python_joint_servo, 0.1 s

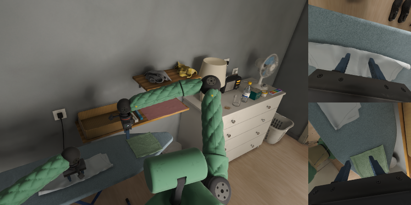R joints 134 30 -120 115 -55 75 -10, 634 -51 140, -4 -2 -100, 98 -20 -3, 55. L joints 100 70 -89 138 89 -90 68, 554 289 32, 20 0 -98, 0 100 0, 55. Torso joints 505. Base. Camera -255 310 975, 72 -45 -53, -50 -86 4
right.servo_j([2.344, 0.532, -2.088, 1.999, -0.965, 1.303, -0.177])
right.gripper.move(0.055)
left.servo_j([1.747, 1.218, -1.550, 2.407, 1.559, -1.573, 1.187])
left.gripper.move(0.055)
torso.move(0.505)
base.move(0.000, 0.000, 0.000)

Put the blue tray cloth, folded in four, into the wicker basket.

right.servo_j([2.336, 0.474, -2.095, 1.965, -0.948, 1.278, -0.047])
left.servo_j([1.746, 1.219, -1.549, 2.412, 1.546, -1.570, 1.191])
